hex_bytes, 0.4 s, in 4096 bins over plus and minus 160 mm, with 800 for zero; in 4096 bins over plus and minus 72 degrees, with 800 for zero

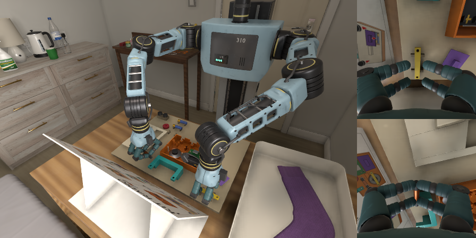R -145 520 481, -1 100 0, 73 0 69, 0, tips 19 -8 107, 19 8 107, -19 8 107, -19 -8 107. L 69 527 329, 0 100 0, 53 0 85, 19, tips 19 18 109, 19 -17 109, -19 -18 109, -19 18 109. Base. Camera 563, -3 59 81, 100 4 0

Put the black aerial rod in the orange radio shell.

67BCBB8087FC8096F2FFF8008008008008008008008008008008008008028047FC800800800D4E800800800800800800800800800800800800800800800
